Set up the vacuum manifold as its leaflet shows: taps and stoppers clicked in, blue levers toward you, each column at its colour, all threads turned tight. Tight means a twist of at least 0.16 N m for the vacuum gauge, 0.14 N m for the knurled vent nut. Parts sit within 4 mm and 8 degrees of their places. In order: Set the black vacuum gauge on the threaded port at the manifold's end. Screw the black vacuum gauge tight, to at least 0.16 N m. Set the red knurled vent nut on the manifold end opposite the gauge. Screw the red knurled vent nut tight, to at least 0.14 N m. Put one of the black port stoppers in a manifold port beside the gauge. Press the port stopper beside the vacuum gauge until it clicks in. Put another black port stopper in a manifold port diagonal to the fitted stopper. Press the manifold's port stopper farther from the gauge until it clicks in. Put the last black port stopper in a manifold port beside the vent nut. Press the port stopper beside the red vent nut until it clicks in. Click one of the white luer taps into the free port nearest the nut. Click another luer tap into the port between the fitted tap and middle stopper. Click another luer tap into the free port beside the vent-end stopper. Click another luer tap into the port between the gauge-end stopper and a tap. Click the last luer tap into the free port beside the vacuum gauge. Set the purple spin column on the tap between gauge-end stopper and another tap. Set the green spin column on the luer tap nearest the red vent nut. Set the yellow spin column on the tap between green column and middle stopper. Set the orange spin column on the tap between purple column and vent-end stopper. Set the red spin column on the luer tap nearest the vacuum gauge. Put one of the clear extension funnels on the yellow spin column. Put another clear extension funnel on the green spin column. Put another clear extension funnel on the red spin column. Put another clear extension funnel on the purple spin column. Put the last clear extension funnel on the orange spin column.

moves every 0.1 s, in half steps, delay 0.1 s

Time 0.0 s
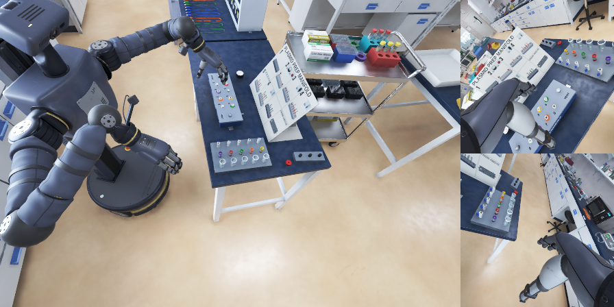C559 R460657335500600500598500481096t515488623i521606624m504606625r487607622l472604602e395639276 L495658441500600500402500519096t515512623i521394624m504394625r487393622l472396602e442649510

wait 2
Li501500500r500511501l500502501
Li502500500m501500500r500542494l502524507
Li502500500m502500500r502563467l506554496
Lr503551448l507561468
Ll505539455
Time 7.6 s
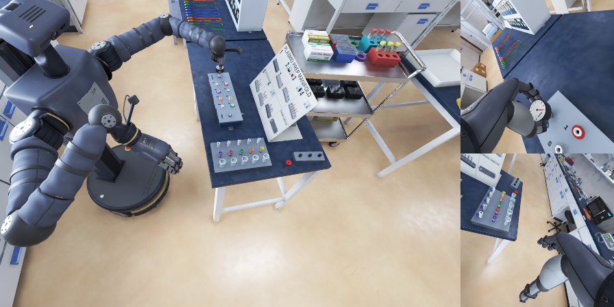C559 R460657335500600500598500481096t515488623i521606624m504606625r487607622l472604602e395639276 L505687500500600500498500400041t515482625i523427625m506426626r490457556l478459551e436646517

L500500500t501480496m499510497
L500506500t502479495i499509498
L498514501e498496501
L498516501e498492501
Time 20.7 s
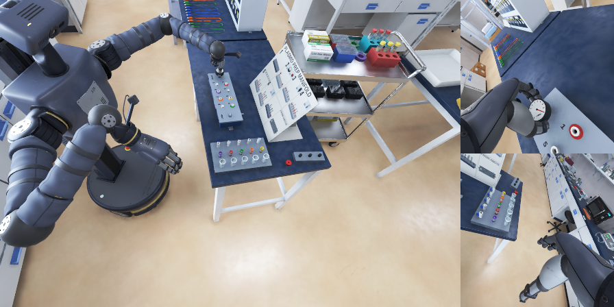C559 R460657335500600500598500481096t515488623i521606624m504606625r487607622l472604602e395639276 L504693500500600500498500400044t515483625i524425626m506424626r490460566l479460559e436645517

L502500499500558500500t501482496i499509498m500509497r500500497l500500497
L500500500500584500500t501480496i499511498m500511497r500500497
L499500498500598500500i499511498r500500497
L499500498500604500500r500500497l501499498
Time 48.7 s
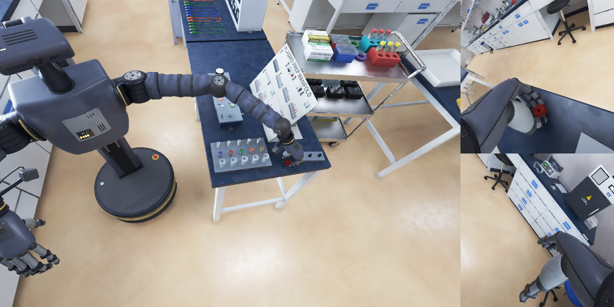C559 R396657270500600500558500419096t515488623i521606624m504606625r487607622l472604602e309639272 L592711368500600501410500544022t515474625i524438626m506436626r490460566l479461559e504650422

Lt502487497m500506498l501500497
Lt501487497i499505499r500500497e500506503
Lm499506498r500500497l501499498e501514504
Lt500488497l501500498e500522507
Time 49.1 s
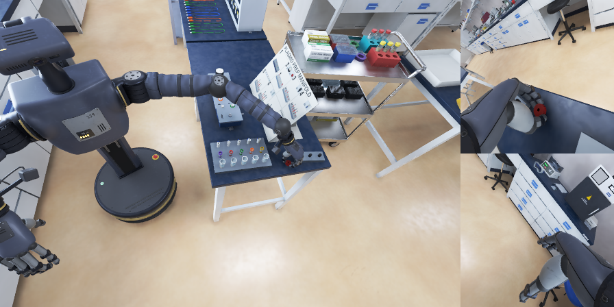C559 R396656269500600500558500419096t515488623i521606624m504606625r487607622l472604602e309639272 L592711368500600501410500544019t516471624i524437625m507436626r490460563l479461557e504652422

Re500500500 Li499506498m499507497r500500497l500500498e499524506
Re500498500 Lm500507497r500500497l500500498e499524506
Le498520504
Lr500499497l500499498e497520502
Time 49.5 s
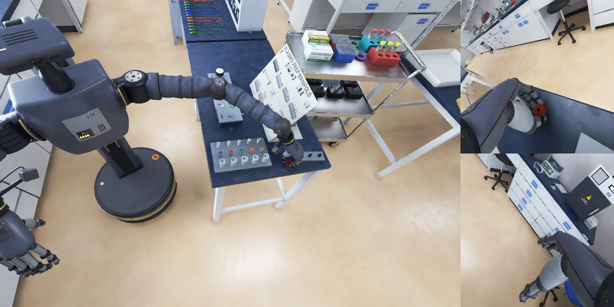C559 R396656269500600500558500419096t515488623i521606624m504606625r487607622l472604602e309639272 L592711368500600501410500544019t516471624i524438625m506437625r490460560l479460554e504656423

Le497520502
Le499522498
Lr499499499l500499499e498526497
Le498524497
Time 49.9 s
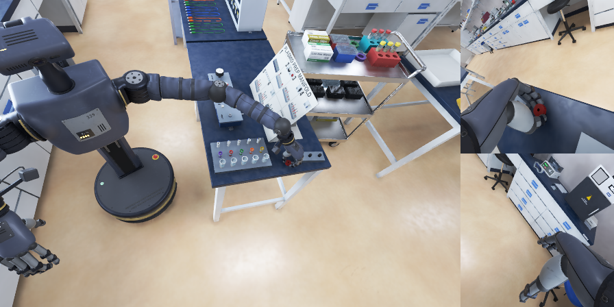C559 R396657270500600500558500419096t515488623i521606624m504606625r487607622l472604602e309639272 L592711368500600501410500544019t516471624i524438625m506437625r490459557l479459552e504660423

Le498522497
Lr500498499e496520498
Le496520495
Le497522492
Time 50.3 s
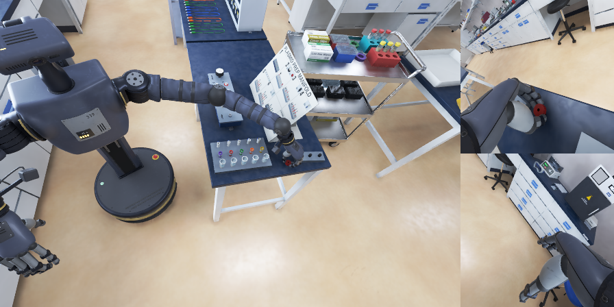C559 R396657269500600500558500419096t515488623i521606624m504606625r487607622l472604602e309639272 L592711368500600501410500544019t516471624i524438625m506437625r490458556l478459551e503665422

hold
hold
hold
L498490501500498500500
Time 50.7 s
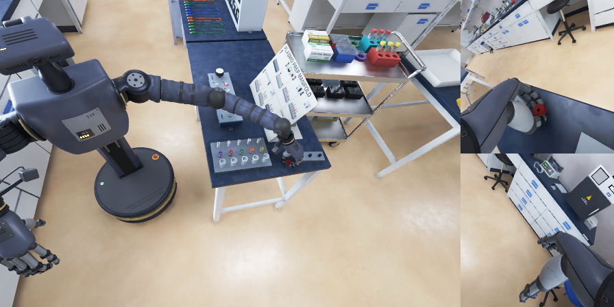C559 R396657269500600500558500419096t515488623i521606624m504606625r487607622l472604602e309639272 L592711368500600501410500544019t516471624i524438625m506437625r490457556l478459551e503668421

L495478504500496500500
L481462515500490500500
L466452528500480500500
L449448545500468500500t500487496
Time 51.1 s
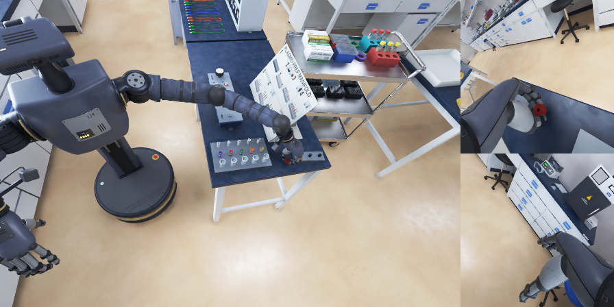C559 R396657269500600500558500419096t515488623i521606624m504606625r487607622l472604602e309639272 L589705370500600501408500539019t516471624i524438625m506437625r490457556l478459551e503667425

L436452557500460500500t501486496i499506498m500508497
L426458565500456500500t501484495i499507498
L422464565498454501500t501483495m500509497
L422470565500452503500
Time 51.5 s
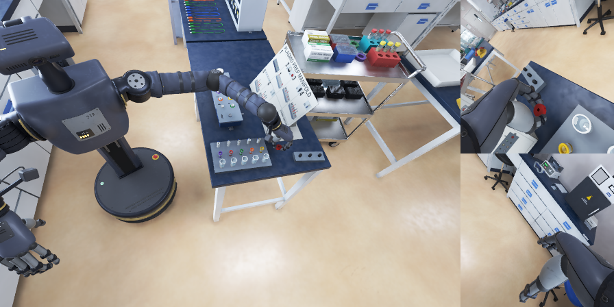C559 R396657270500600500558500419096t515488623i521606624m504606625r487607622l472604602e309639272 L575696382501600500401501510018t516471624i524438625m506437625r490457556l478459551e499662443

L422474565500452503500
L420476567500452503500
L420480569501452502500
L420482569501452502500
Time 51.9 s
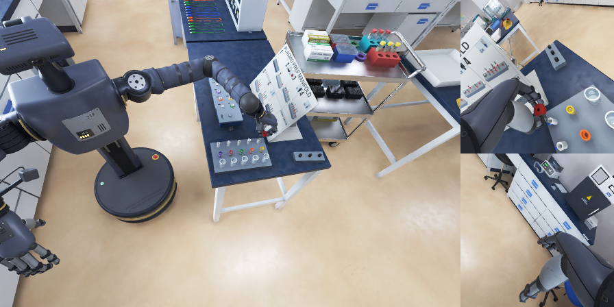C559 R396657269500600500558500419096t515488623i521606624m504606625r487607622l472604602e309639272 L558690396501600500403501475018t516471624i524438625m507437626r490457556l478459551e493655458

L420484569500452503500
L419488568500450503500
L419492568501450504500
L420496569501450504500e465478537
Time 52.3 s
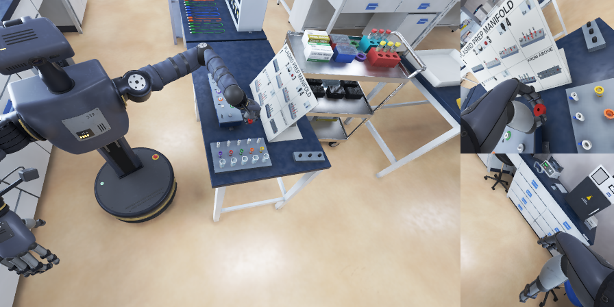C559 R396656270500600500558500419096t515488623i521606624m504606625r487607622l472604602e309639272 L541687411501600500419501442018t516471624i524438625m507437626r490457556l478459551e485648468

L421500568500452503500e459474539
L430508559500458503500e460460531
L442514550501464502500e464452522
L463516531501476502500e476460511
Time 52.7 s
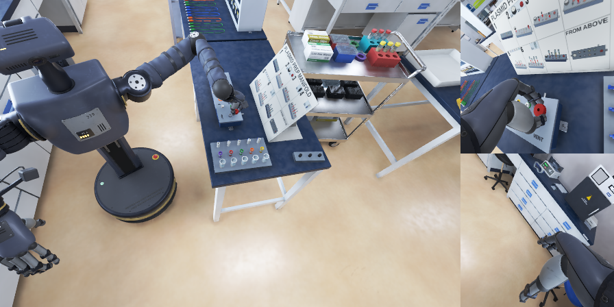C559 R396656270500600500558500419096t515488623i521606624m504606625r487607622l472604602e309639272 L523688425501600500444501417018t516471624i524438625m507437626r490457556l478459551e475638477

L481518515500488503500e488478504
Lt501486496i499506498m499508497e497492500
Lt501489497i499505498m499507497
L501500502
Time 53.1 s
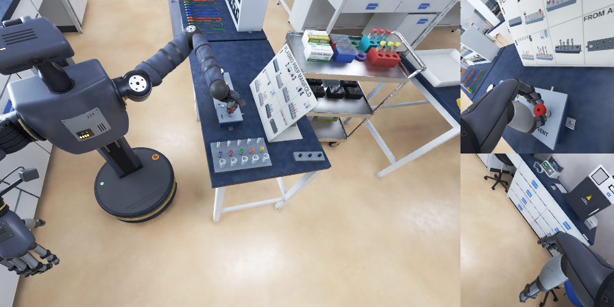C559 R396656270500600500558500419096t515488623i521606624m504606625r487607622l472604602e309639272 L521691427500600500449500414018t516471624i524438625m506437626r490457556l478459551e473635477

hold
L500502500t500488497
L499508498
L497514500e501492494
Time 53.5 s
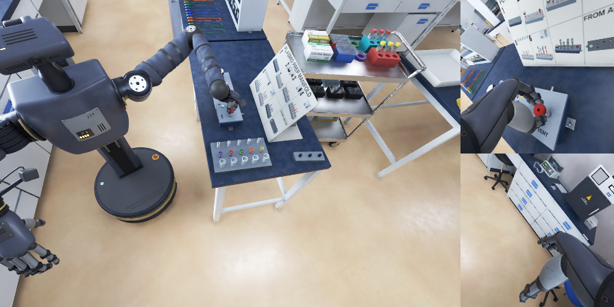C559 R396656270500600500558500419096t515488623i521606624m504606625r487607622l472604602e309639272 L521691427500600500449500414019t516471624i524438625m506437625r490457556l478459551e473635477

L499514498e499486496
L499510498e499486496
L500510500
L500508500
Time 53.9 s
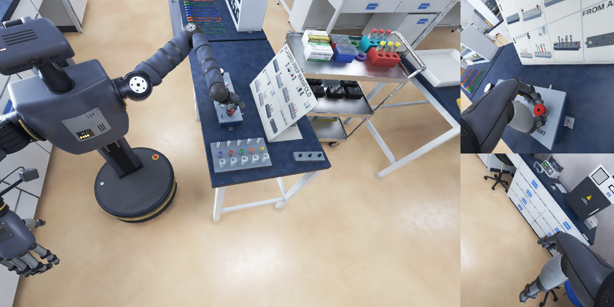C559 R396657269500600500558500419096t515488623i521606624m504606625r487607622l472604602e309639272 L521694427500600500449500414019t516471624i524438625m506437625r490457556l478459551e473633477

L500506500
hold
hold
hold
L500504500
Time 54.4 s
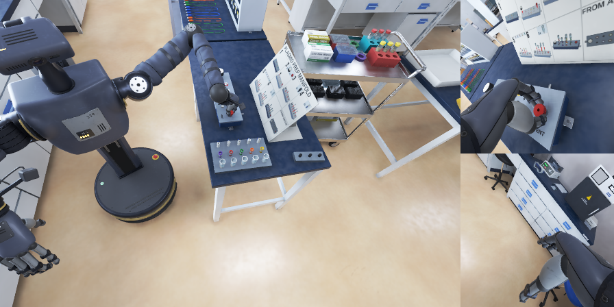C559 R396656270500600500558500419096t515488623i521606624m504606625r487607622l472604602e309639272 L521695427500600500449500414019t516471624i524438625m506437625r490457556l478459551e473633477

L500508500500504500500
L500506500500528500500
L499502498500556500500t500486496i499505499m500507497
L499502498500578500500t500484495i499506498m500508497
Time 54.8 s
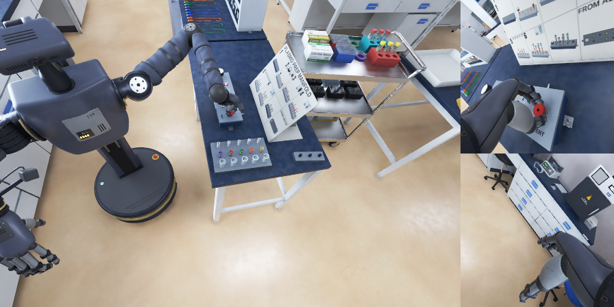C559 R396657269500600500558500419096t515488623i521606624m504606625r487607622l472604602e309639272 L521696427500600500442500419018t516471624i524438625m506437625r490457556l478459551e471631477

L500502500500594500500t500486496i499505499m500507498
L498502501500600500500t500485495i499506498m500508497
L497502500500600500500t500483495i499507498m500509497
L498502501498590501500t500482494m500510496
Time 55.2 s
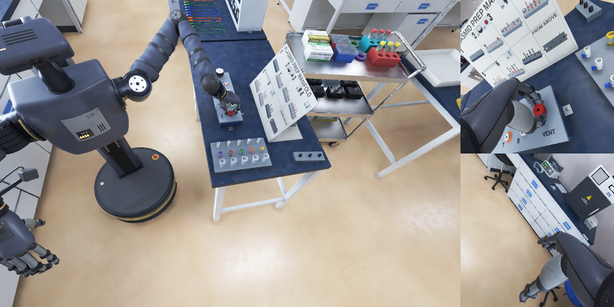C559 R396657269500600500558500419096t515488623i521606624m504606625r487607622l472604602e309639272 L520696427500600501402500479018t516470624i523438625m506437625r490457556l478459551e450623486

L498502501498580501500i499508498
L498502501498574501500
L500502500497568500500
L501502502499564498500e489542521
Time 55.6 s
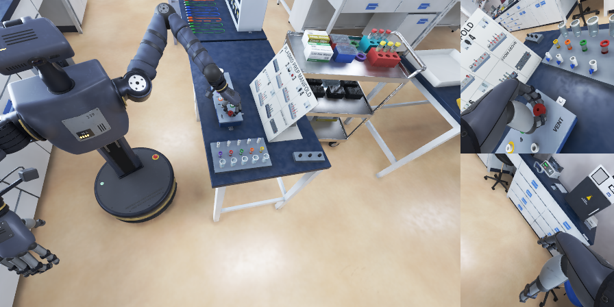C559 R396657269500600500558500419096t515488623i521606624m504606625r487607622l472604602e309639272 L520696427500600501407499538017t516470624i524438625m506437625r490457556l478459551e442621488

L501502502500564500500e498588534
L500502500500570500500
L500502500500576500500
L500502500501584502500
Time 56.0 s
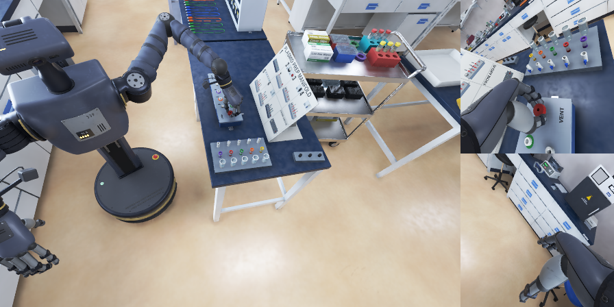C559 R396656270500600500558500419096t515488623i521606624m504606625r487607622l472604602e309639272 L520696427501600500436500577018t516470624i524438625m506437625r490457556l478459551e444639494

L500502500501594502500
L501502502500600500500
L500502503500602500500
L501502502503602500500
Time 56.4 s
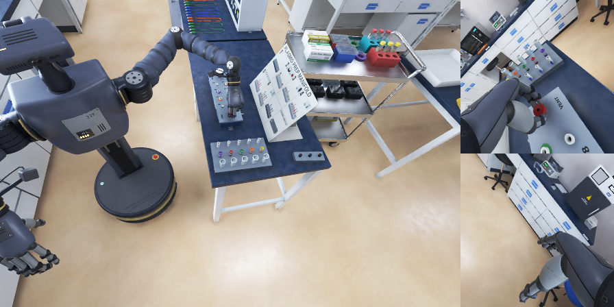C559 R396656270500600500558500419096t515488623i521606624m504606625r487607622l472604602e309639272 L520696427501600499500501600018t516470624i524438625m506437625r490457556l478459551e457649490

L501502502503602500500
L501502502500594500500
L500502500500582500500
L500502500503558500500
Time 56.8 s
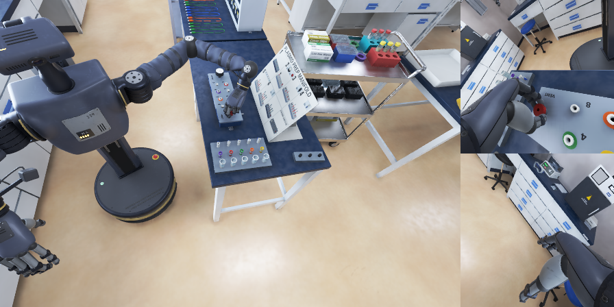C559 R396657269500600500558500419096t515488623i521606624m504606625r487607622l472604602e309639272 L520696427500600499559501580018t516470624i524438625m506437625r490457556l478459551e470651483

L500502500503526500500
hold
hold
hold
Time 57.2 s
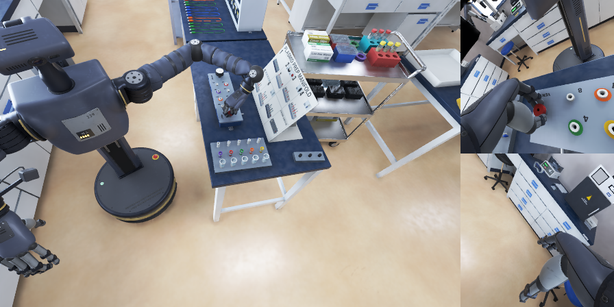C559 R396656270500600500558500419096t515488623i521606624m504606625r487607622l472604602e309639272 L520696427500600499578500563018t516470624i524439625m506437625r490457556l478459551e475651479

Lt499491498i499504499m500505498
L500500500t500501500i500501500m500501500
Lt500501500i500498500m500499500
L500500500500496500500t500502500i500497500m500497500
L500500500500472500500t500503500i500496500m500496500
L500500500500444500500t500505500i500493500m500494500r500501502l500501502
L498500501502422499500t499505500m500495500r500503503l500501504
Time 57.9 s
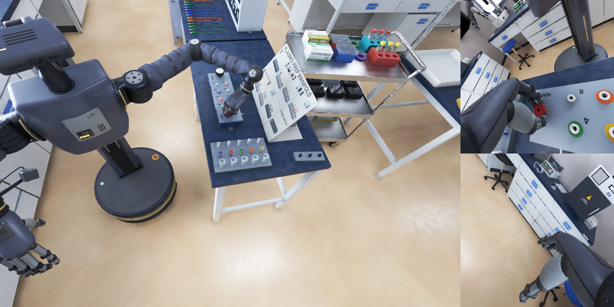C559 R396657269500600500558500419096t515488623i521606624m504606625r487607622l472604602e309639272 L520696427500600500568500573025t516474624i524435625m506433625r490457556l478459551e471650482

L498500501502408499500t499502500r500501505l500501503
L500500500499400498500r500501503l501501505
L500500500499398498500l501501504
L500498500499398498500r500501505l501501504
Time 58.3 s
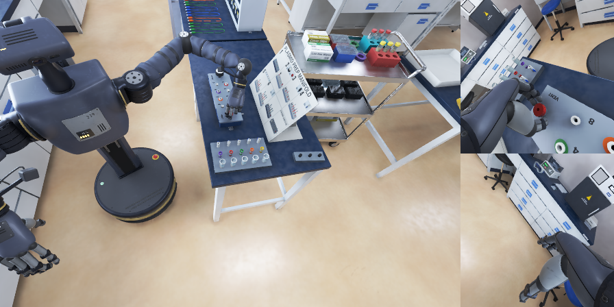C559 R396656270500600500558500419096t515488623i521606624m504606625r487607622l472604602e309639272 L520696427500600501516499599033t515478624i524430625m506429625r490459560l478460555e460648489

L499498498499400498500l500500502
L499498498499410498500r500500504
L499498498499420498500e461428495
L502500499500426500500r500500501
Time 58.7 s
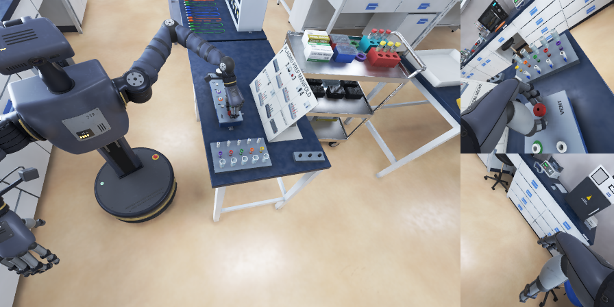C559 R396656270500600500558500419096t515488623i521606624m504606625r487607622l472604602e309639272 L520696427500600501447499585033t515477624i524430625m506429625r490460565l478461559e445637493

L502500499500432500500e490418475
L499500498499436498500e499434473
L499500498497436500500e507462480
L500500500498430501500
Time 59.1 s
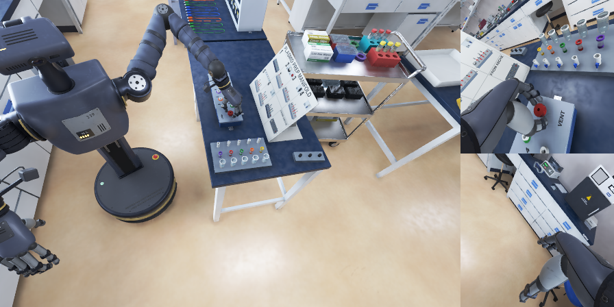C559 R396656269500600500558500419096t515488623i521606624m504606625r487607622l472604602e309639272 L520696427500600501410500543033t515477624i524430625m506429625r490460566l478461559e443619488

L503500500500426500500e531502491
L503500500500420500500
L503500500500408500500
L503500500500400500500
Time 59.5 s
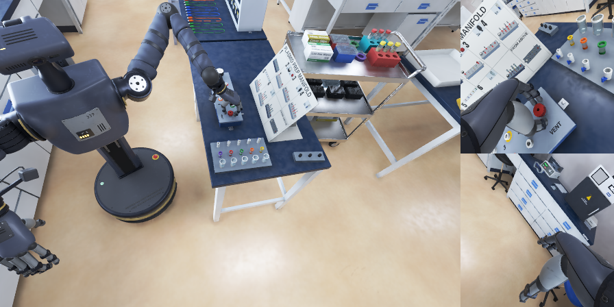C559 R396656270500600500558500419096t515488623i521606624m504606625r487607622l472604602e309639272 L520696427499600500400499496033t515477624i524430625m506429625r490460566l478461559e448620486

L502500499500398500500
L500502500500404500500
L498502501501418502500
L498502501501440502500
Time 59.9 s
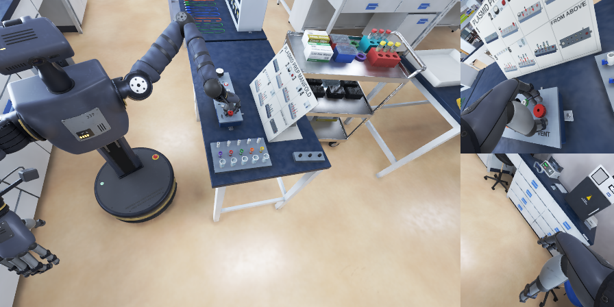C559 R396657269500600500558500419096t515488623i521606624m504606625r487607622l472604602e309639272 L521696427500600500433500426033t515477624i524430625m506429625r490460566l478461559e469626477

L500500500501470502500
L500500500
hold
hold
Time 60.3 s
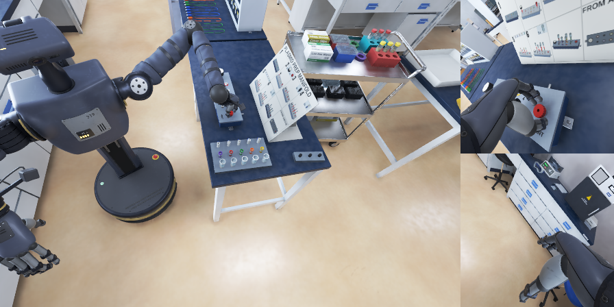C559 R396657269500600500558500419096t515488623i521606624m504606625r487607622l472604602e309639272 L521696427500600500449500414033t515477624i524430625m506429625r490460566l478461559e473629475

L500502500t500495500i500505500m500505500
hold
Lt500495500i500505500m500505500
Lt500495500i500505500m500505500
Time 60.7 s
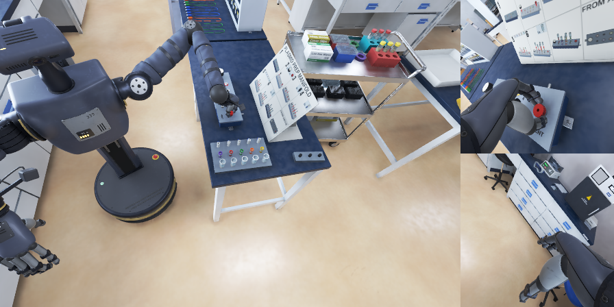C559 R396657269500600500558500419096t515488623i521606624m504606625r487607622l472604602e309639272 L521696427499600500449500414025t515474624i524434625m506433625r490460566l478461559e473629475

Lt500501500i500505500m500505500
L500500500500504500500i500505500m500505500
L500502500500528500500t500494499i499502500m500502499
L499502498500556500500t501485496i499503498m500504497r500500497l501500498
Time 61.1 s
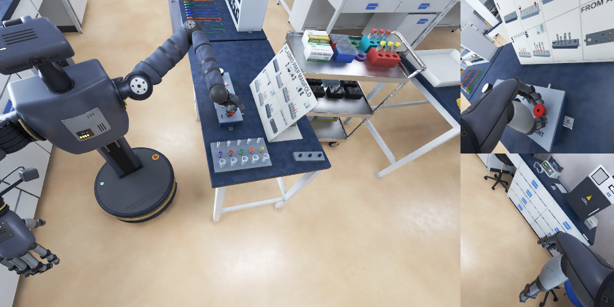C559 R396656270500600500558500419096t515488623i521606624m504606625r487607622l472604602e309639272 L521696427499600500446500416022t515474625i524438626m506437626r490460566l478461559e473628475

L497500500500578500500t501480494i498507497m500507496e431468535
L499500498500592500500i499509496m500509496r500500497l501500497
L500498500498600501500r500500497
L500498500497600500500r500500497l501500498
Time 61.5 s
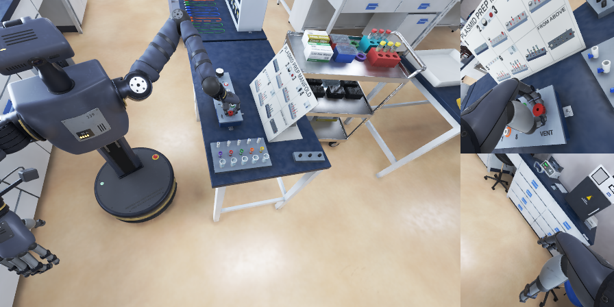C559 R396657270500600500558500419096t515488623i521606624m504606625r487607622l472604602e309639272 L520697427499600501408500461018t516471624i524438625m506437625r490460563l479461557e460622481

L499498498499590498500i498508498r500500497l500500498
L497498500499578498500r500500497l500500498e452476507
L499500498498572501500
L500498500500566500500t500483495i498509497r500499497l500499498e482500506
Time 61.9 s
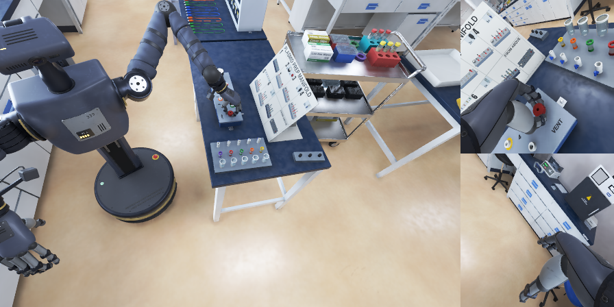C559 R396656270500600500558500419096t515488623i521606624m504606625r487607622l472604602e309639272 L520696427500600501403499524018t516470624i524437625m506437625r490460559l479460554e445618486

L500498500499562498500e486556531
L500500500499562498500e493592540
L500500500500570500500r499499499l500499499
L500498500500576500500
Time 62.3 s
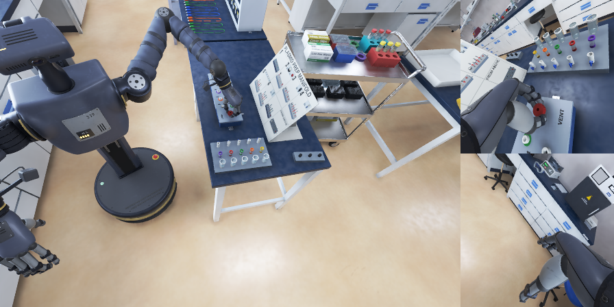C559 R396656270500600500558500419096t515488623i521606624m504606625r487607622l472604602e309639272 L520697427500600500424500565018t516471624i524438625m506437625r490459557l479459552e442627491

L500498500500582500500
L498500501502592499500t499483495r500498499l500499499
L498500501502600499500
L500500500500602500500
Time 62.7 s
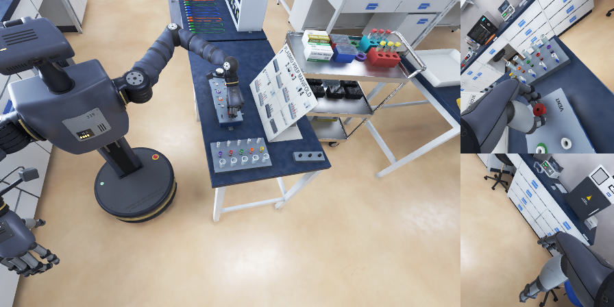C559 R396656270500600500558500419096t515488623i521606624m504606625r487607622l472604602e309639272 L520697427501600500478500597018t516470624i524438625m506437625r490458556l478458551e449643493

L500500500500602500500
L500498500502602499500
L500498500502596499500
L500500500503584500500
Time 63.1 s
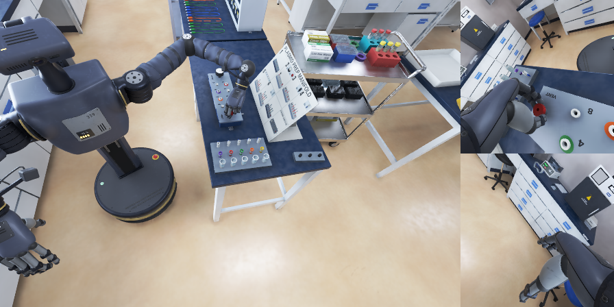C559 R396656270500600500558500419096t515488623i521606624m504606625r487607622l472604602e309639272 L520696427501600499557500582018t516471624i524438625m506437625r490457556l478458551e469650483

L500500500503562500500
L500498500501532502500
hold
hold
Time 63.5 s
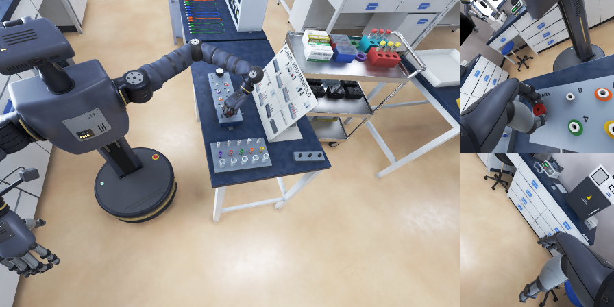C559 R396656270500600500558500419096t515488623i521606624m504606625r487607622l472604602e309639272 L520696427499600499578501562018t516471624i524438625m506437625r490457556l478458551e475651479

L500498500502500499500
hold
Lt499489497i499505498m500505498
Lt500498500i500501500m500501500
L500496500t500501500i500499500m500499500
